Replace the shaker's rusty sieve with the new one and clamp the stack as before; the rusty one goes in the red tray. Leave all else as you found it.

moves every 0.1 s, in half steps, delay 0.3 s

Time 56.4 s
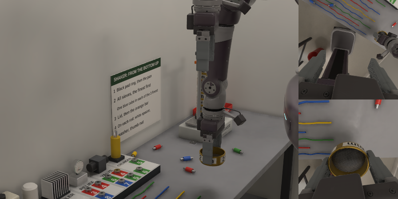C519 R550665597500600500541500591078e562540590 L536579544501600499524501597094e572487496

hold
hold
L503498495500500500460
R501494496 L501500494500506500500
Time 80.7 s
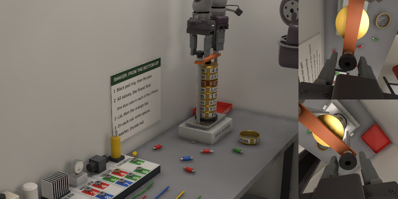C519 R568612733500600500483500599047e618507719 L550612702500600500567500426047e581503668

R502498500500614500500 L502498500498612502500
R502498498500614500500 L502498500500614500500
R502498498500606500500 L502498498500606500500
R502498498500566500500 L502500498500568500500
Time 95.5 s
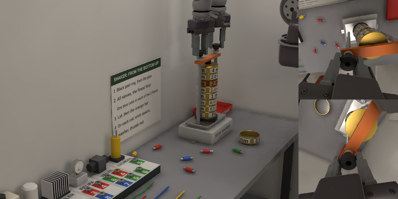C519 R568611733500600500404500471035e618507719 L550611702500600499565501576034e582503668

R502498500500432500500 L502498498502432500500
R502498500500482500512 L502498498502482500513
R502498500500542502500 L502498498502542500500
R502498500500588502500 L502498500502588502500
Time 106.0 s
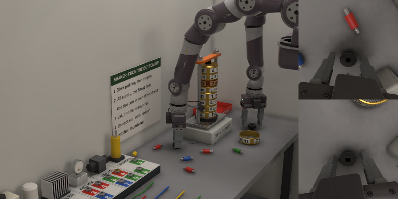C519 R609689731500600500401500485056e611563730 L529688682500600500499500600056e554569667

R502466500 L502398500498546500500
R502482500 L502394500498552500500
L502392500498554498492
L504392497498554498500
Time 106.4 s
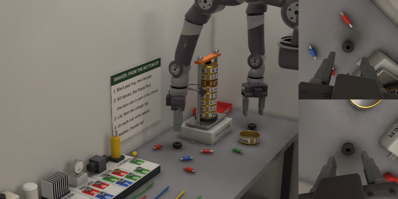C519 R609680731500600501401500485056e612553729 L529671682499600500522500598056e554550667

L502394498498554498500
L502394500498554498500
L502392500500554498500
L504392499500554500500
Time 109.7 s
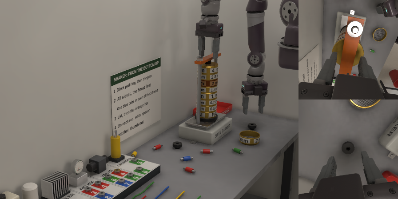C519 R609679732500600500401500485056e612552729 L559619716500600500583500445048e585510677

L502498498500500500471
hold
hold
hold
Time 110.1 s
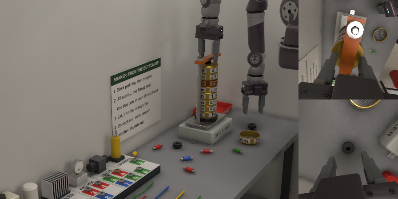C519 R609679731500600500401500485056e612552729 L559620717500600500583500445042e585511677

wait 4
L502494498
L502488498
L502480498
L502474498
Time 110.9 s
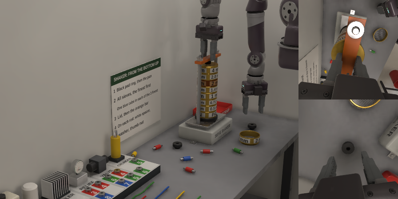C519 R609679732500600500401500485056e612552729 L559619717500600500583500445027e585511677

L502472498
L504472497
L504472497
L502470498
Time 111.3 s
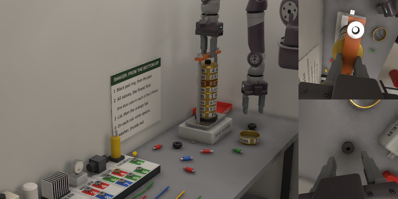C519 R609679731500600500401500485056e612552729 L559615717500600500583500445027e586508676

L501472494
L498476488500498500500
L491484481500494500500
L486492474500492500500
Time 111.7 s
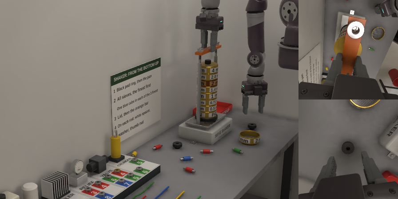C519 R609679731500600500401500485056e612552729 L559609716500600500583500445027e588505673

L485496470500490500500
L487496470500490500500
L487498470500490500500
R502496498500502500534 L487498470500492500500
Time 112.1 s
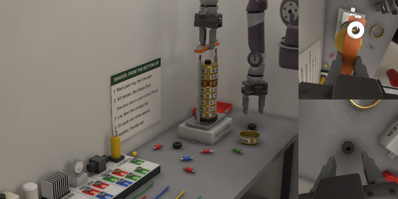C519 R609679732500600500401500485056e612552729 L556608712500600500586500449027e587503670

R499492496500506502500 L487498470500492500500
R495486493501514504500 L487498470498492500500
R488474488501528508500 L487498470498490502500
R483462481502542512500 L487498470500490502500
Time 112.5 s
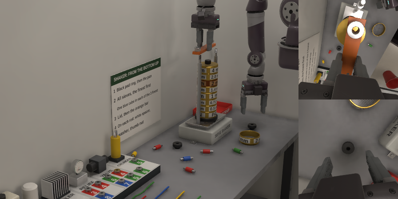C519 R609679731500600500401500487090e612551729 L553608705501600500589500455027e585502667

R475446474501556516500 L487496470500492500500
R470436468497568519500 L487496470500492500500
R466430465491576522500 L487498470500490500500
R465426463488580524500 L487498470500490500500
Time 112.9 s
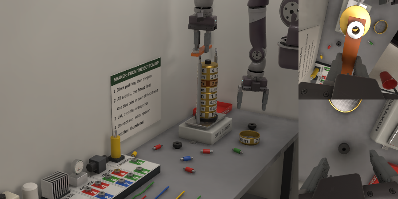C519 R605671728492600503402491516090e613544724 L550608699500600500592500461027e584501664

R463424464484580525500 L487498470500492500500
R463424464480578526500 L487496472500492502500
R463424464478578526500 L487496472500492502500
R463424464478576526500 L487498470498490500500
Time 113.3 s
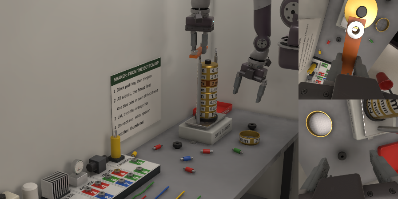C519 R596654720475597505435479573090e617530716 L547608692500600500595500468027e582500661

R463424464480576526500 L487498470498490500500
R464424465482576525500 L487498470500492500500
R464424467486578527500 L487498472500492500500
R464424469488576526500 L487496472500490500500
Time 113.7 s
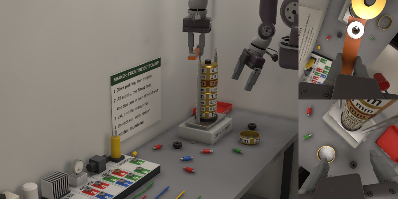C519 R588638712461591510489484598090e623518707 L543608686500600500597500475027e581499658

R462428478492570526500 L487496472500490502500
R456438489494562523500 L487498470500492502500
R447462509495542517500 L487498470500492500500
R439482524496522511500 L487498472500492500500
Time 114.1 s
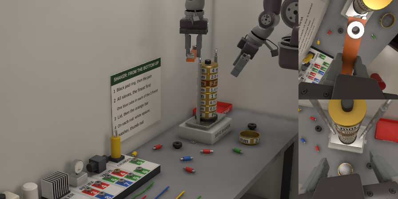C519 R580622707453584527543495590090e627508697 L540608680500600500598500481027e579499654

R452494528499508504500 L490498477498492500500
R471498521 L493496483498494500500
R488500510 L498496490
R498498502500500502500
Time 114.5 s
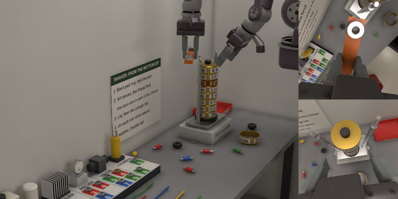C519 R570619711453582532556500583090e623507697 L538608675500600500599500486027e578499651

hold
hold
hold
hold
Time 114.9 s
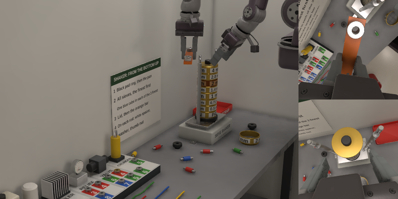C519 R568619712452582532556500583090e622508698 L537608674500600500599500488027e578498651

L502498502
hold
L502496502
hold
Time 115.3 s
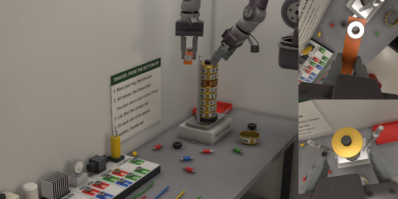C519 R568619712452582532556500583090e622508698 L537608674500600500599500488027e578499651

R502500502
hold
R502502502
R499508504
R493520507
R486534512
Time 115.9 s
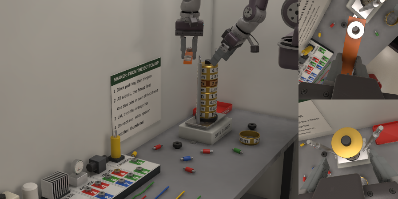C519 R568619712452582532556500583090e622508698 L537608674500600500599500488027e578499651

R480544515
R481548517
R482542515
R486534512 L504498499
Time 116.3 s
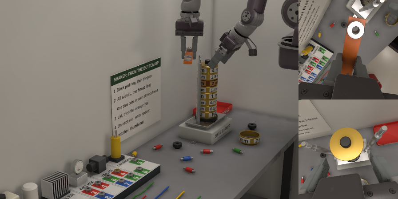C519 R565627715453582533556500583090e617514699 L537608674500600500599500488027e578499651

R489524508
R493518505
R497512505
hold
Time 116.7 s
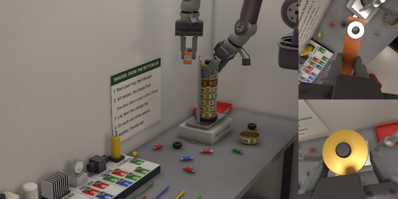C519 R561634718453582533557500582090e612522700 L537608674500600500599500488027e578499651

hold
hold
R504498499500500500480
hold
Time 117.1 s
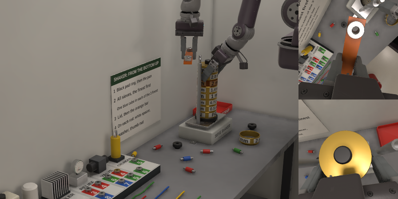C519 R560636718452582532556500583090e611524701 L537608674500600500599500488027e578499651

hold
hold
hold
R502492500
R502486500
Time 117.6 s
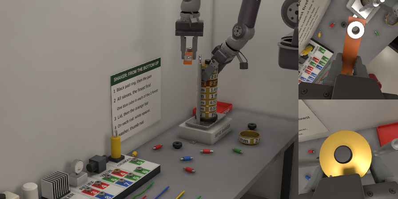C519 R560636718453582533556500583079e611523701 L537608674500600500599500488027e578499651

R502474502
R502468502
R502470500
R502478500
R504488499
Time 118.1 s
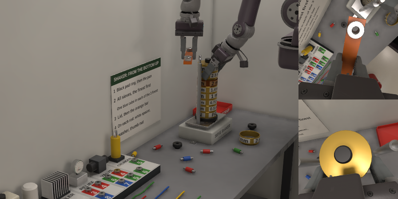C519 R560632718453582532556500583079e613520701 L537608674500600500599500488027e578499651

R502494500
hold
hold
hold
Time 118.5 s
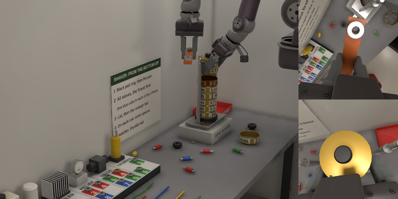C519 R560630718453582532556500583079e613518701 L537608674500600500599500488027e578499651

R513496494
R524496486
R540496473
R557494462
R578498457500502500500
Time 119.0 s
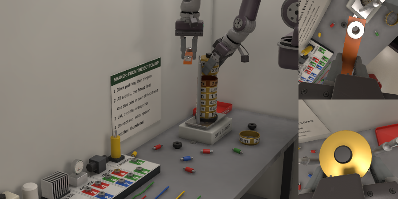C519 R562630717453582532556500583079e614517700 L537608674500600500599500488027e578499651

R589508463500506500500e537500465 Le500498500
R586532496500518500500e520524476 Le498498500
R576554532500528500500e497546494 Le498498500
R562568555500532500500e481560509 Le498498500
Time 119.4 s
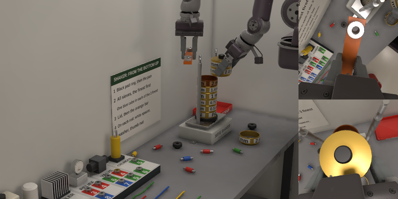C519 R576630709453582533558500582079e621516693 L537608674500600500599500488027e578498651

R553570564500534500500e477566520 Le500496500
R552568568500534500500
R552568568500534500500
R550570569500534500500
